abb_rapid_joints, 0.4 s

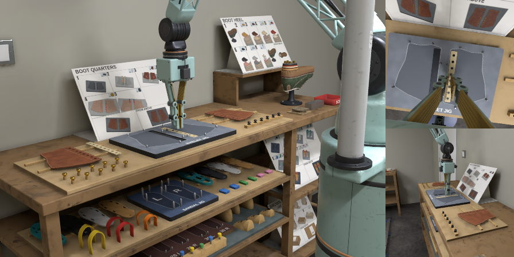R joints 2 43 107 0 30 -2, 778 -32 66, 0 0 -100, -1 -100 0, 7. Torso joints 161. Camera -433 1061 477, 69 -67 -26, -70 -71 -2
MoveAbsJ [2.5,42.5,107.2,0.2,30.1,-2.3], vmax, fine, tool0;
g_MoveTo 6.6;
Set_torso [161.0];

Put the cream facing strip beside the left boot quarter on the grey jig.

MoveAbsJ [-3.4,41.2,104.2,0.1,34.5,3.6], vmax, fine, tool0;
g_MoveTo 38.9;
